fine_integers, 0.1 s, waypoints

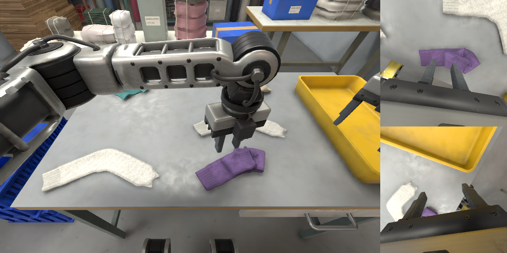R 348 -381 875, 0 -1 -100, -85 -53 0, 81. L 343 -89 836, 1 0 -100, 27 -96 0, 34. Base. Head 0 49. Camera 118 0 1157, 66 0 -75, 0 -100 0
34813,-38072,87517,27453,-15179,34,8076,34306,-8861,83603,31078,4304,77,3407,0,0,0,1,8499

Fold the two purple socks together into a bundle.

34278,-33299,86962,29219,-11440,-126,7076,33743,-2243,84928,30989,5071,44,4007,-3,4,0,-12,8528
